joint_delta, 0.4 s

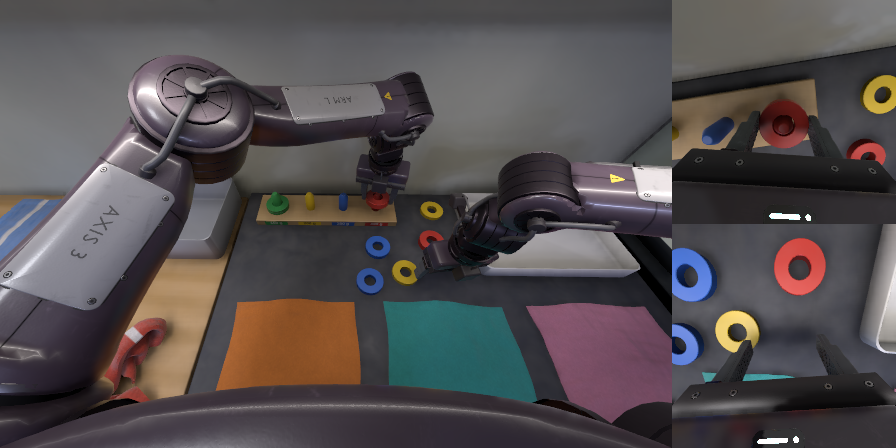R joints 123 61 -127 135 -70 -3 152, 378 -225 37, 17 2 -99, 14 -99 0, 80. L joints 107 -14 -116 55 -68 22 148, 574 -109 64, 17 -4 -98, -25 -97 0, 59. Torso joints 638. Base. Head 0 52. Camera 131 -3 522, 61 0 -79, 0 -100 0

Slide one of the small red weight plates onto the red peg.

L489501498501506490501492 B500500500 E499500
